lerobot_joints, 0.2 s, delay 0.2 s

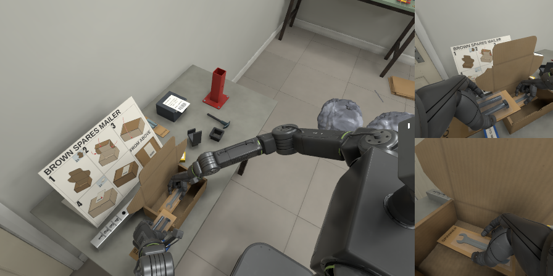R joints 48 19 -73 72 43 -38 68, 572 26 49, -13 54 -83, 99 2 -14, 23, tips 13 15 105, 14 63 106, 5 38 52, -9 37 47, -19 36 42. L joints 49 69 -63 116 61 -38 61, 507 202 213, 0 -53 -85, -100 0 0, 24, tips 12 -13 104, 12 -62 105, 5 -38 53, -9 -36 47, -18 -35 43. Torso joints 762. Base. Camera 296 366 975, 27 -55 -79, -85 -52 7
{"right_j1.pos": 47.9, "right_j2.pos": 19.3, "right_j3.pos": -73.2, "right_j4.pos": 71.7, "right_j5.pos": 43.1, "right_j6.pos": -37.7, "right_j7.pos": 67.6, "right_grip.pos": 28, "right_thumb_x.pos": 12.8, "right_thumb_y.pos": 15.0, "right_thumb_z.pos": 104.7, "right_index_x.pos": 13.9, "right_index_y.pos": 63.1, "right_index_z.pos": 105.7, "right_middle_x.pos": 5.4, "right_middle_y.pos": 37.9, "right_middle_z.pos": 52.2, "right_ring_x.pos": -8.8, "right_ring_y.pos": 36.5, "right_ring_z.pos": 46.5, "right_little_x.pos": -18.6, "right_little_y.pos": 35.5, "right_little_z.pos": 42.4, "left_j1.pos": 48.6, "left_j2.pos": 68.8, "left_j3.pos": -63.3, "left_j4.pos": 115.7, "left_j5.pos": 61.0, "left_j6.pos": -38.3, "left_j7.pos": 60.8, "left_grip.pos": 29, "left_thumb_x.pos": 11.8, "left_thumb_y.pos": -13.3, "left_thumb_z.pos": 104.3, "left_index_x.pos": 11.7, "left_index_y.pos": -61.6, "left_index_z.pos": 105.2, "left_middle_x.pos": 5.4, "left_middle_y.pos": -37.8, "left_middle_z.pos": 52.7, "left_ring_x.pos": -8.5, "left_ring_y.pos": -35.9, "left_ring_z.pos": 47.1, "left_little_x.pos": -18.4, "left_little_y.pos": -35.3, "left_little_z.pos": 42.9, "t1.pos": 762.4, "forward.pos": 0.0, "left.pos": 0.0, "turn_left.pos": 0.0}

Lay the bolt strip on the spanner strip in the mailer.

{"right_j1.pos": 46.2, "right_j2.pos": 17.1, "right_j3.pos": -73.6, "right_j4.pos": 66.0, "right_j5.pos": 43.1, "right_j6.pos": -33.6, "right_j7.pos": 65.4, "right_grip.pos": 0, "right_thumb_x.pos": 15.0, "right_thumb_y.pos": 43.7, "right_thumb_z.pos": 96.1, "right_index_x.pos": 16.1, "right_index_y.pos": 36.1, "right_index_z.pos": 97.0, "right_middle_x.pos": 5.4, "right_middle_y.pos": 37.9, "right_middle_z.pos": 52.1, "right_ring_x.pos": -9.1, "right_ring_y.pos": 35.9, "right_ring_z.pos": 47.0, "right_little_x.pos": -18.2, "right_little_y.pos": 35.1, "right_little_z.pos": 43.1, "left_j1.pos": 48.6, "left_j2.pos": 68.8, "left_j3.pos": -63.3, "left_j4.pos": 115.7, "left_j5.pos": 61.0, "left_j6.pos": -38.3, "left_j7.pos": 60.8, "left_grip.pos": 11, "left_thumb_x.pos": 13.7, "left_thumb_y.pos": -38.3, "left_thumb_z.pos": 98.4, "left_index_x.pos": 15.8, "left_index_y.pos": -38.2, "left_index_z.pos": 98.1, "left_middle_x.pos": 5.4, "left_middle_y.pos": -37.8, "left_middle_z.pos": 52.6, "left_ring_x.pos": -8.7, "left_ring_y.pos": -36.0, "left_ring_z.pos": 46.7, "left_little_x.pos": -17.9, "left_little_y.pos": -35.0, "left_little_z.pos": 42.9, "t1.pos": 762.5, "forward.pos": 0.0, "left.pos": 0.2, "turn_left.pos": 0.0}
